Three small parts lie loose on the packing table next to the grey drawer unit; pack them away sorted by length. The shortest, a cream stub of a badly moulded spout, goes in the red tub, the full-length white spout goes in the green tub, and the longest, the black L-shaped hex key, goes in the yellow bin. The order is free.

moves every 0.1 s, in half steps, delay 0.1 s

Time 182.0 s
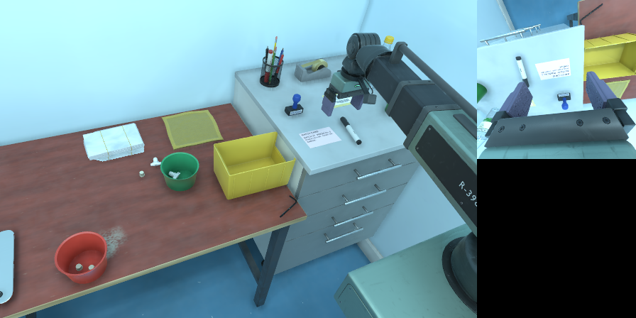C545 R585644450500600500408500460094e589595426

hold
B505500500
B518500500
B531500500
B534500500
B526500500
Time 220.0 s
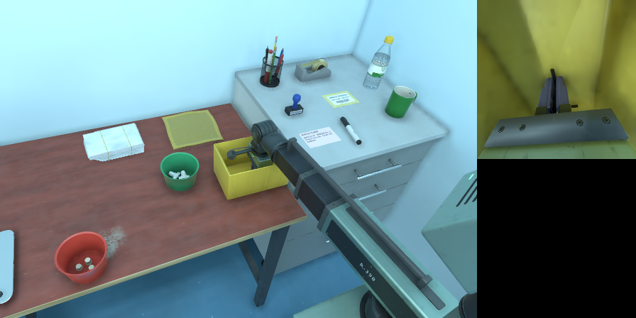C545 R532721453500600500463500593005e544672431

hold
R500498500500500500539
R500500500
hold
hold
hold
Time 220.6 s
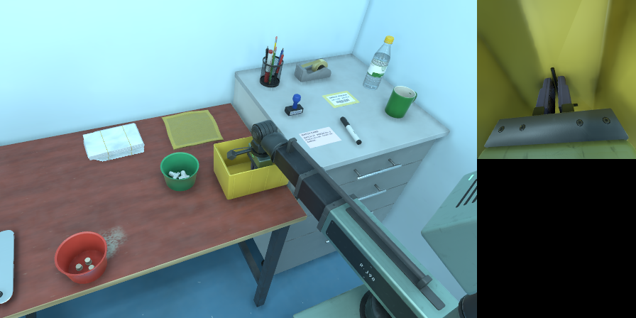C545 R532721453500600500463500593017e544672431

hold
hold
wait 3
R500498500
R500490500e500490500
R500478500e500478500
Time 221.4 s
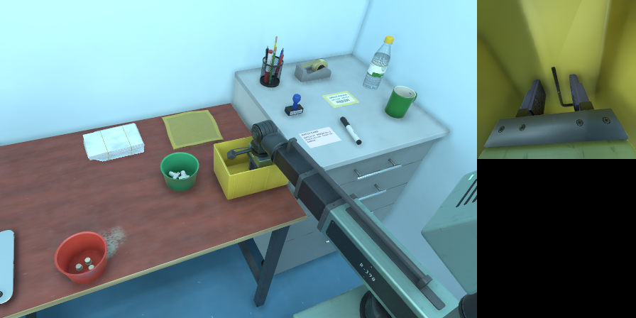C545 R532721453500600500463500593044e544672431

R500466500e500466500
R500454500e500460500
R500444500e500456500
R500444500e500456500
R500444500e500456500
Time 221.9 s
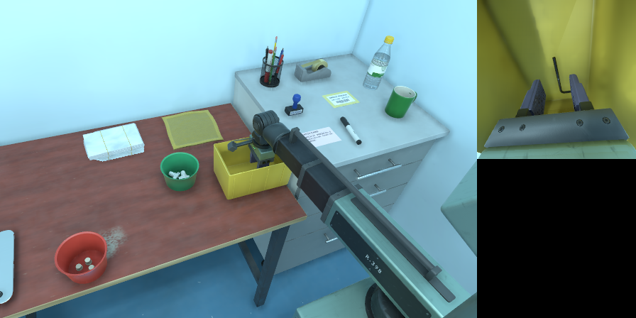C545 R532710453500600500463500593044e544663431

R500442500e500458500
R500444500e500458500
R500444500e500458500
R500442500e500458500
R500444500e500458500
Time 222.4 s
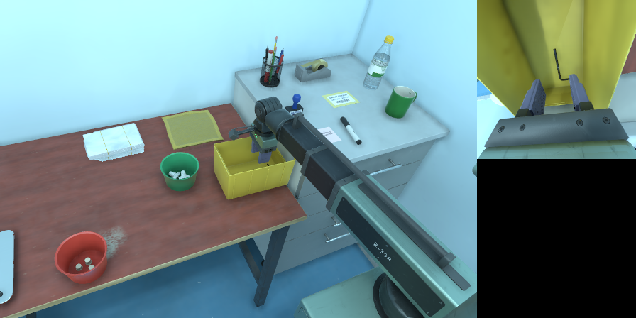C545 R532699453500600500463500593044e544650431

R500444500e500458500
R500448500e500458500
R500456500e500458500
R500472500e500472500
R500490500
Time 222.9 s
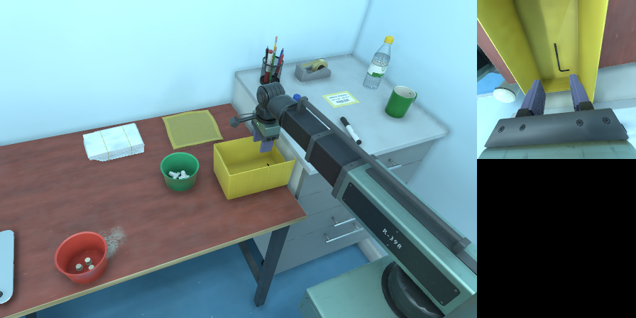C545 R532685453500600500463500593044e544638431

hold
hold
hold
hold
hold
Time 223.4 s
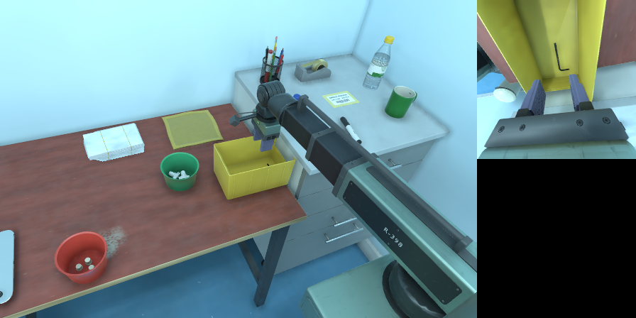C545 R532685453500600500463500593044e544636431

hold
hold
hold
hold
hold
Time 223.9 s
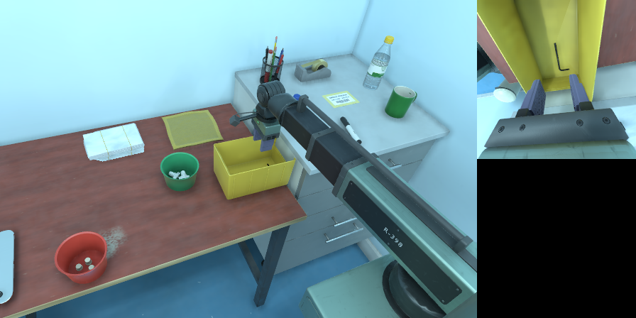C545 R532685453500600500463500593044e544636431

done
